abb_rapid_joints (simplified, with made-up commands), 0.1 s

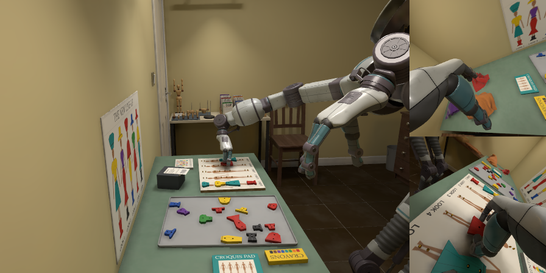R joints 89 66 -86 59 131 -78 -111, 647 -607 21, 0 3 -100, -1 100 3, 24, tips 24 28 133, 25 89 135, 9 55 79. L joints 104 94 -60 141 71 -86 66, 498 416 403, 2 1 -100, -94 -35 -3, 119, tips 22 14 152, 30 -130 154, 6 -130 154. Torso joints 460. Base. Camera 783 1053 645, -1 -96 -26, -100 1 -2
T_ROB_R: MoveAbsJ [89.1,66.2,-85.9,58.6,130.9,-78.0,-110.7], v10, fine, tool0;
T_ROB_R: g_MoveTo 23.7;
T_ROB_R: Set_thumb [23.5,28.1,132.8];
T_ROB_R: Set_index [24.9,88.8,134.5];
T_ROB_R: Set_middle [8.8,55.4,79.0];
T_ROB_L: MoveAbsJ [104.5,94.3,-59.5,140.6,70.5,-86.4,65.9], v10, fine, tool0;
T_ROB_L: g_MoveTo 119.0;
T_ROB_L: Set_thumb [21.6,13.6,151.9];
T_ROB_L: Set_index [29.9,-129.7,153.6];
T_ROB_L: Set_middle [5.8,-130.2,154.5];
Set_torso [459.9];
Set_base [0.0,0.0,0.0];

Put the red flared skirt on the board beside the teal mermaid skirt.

T_ROB_R: MoveAbsJ [88.6,66.0,-85.8,58.2,130.9,-77.8,-111.1], v30, fine, tool0;
T_ROB_R: g_MoveTo 8.5;
T_ROB_R: Set_thumb [23.3,32.8,131.0];
T_ROB_R: Set_index [25.9,84.3,133.5];
T_ROB_R: Set_middle [8.8,54.9,79.2];
Set_base [-0.1,0.0,0.0];
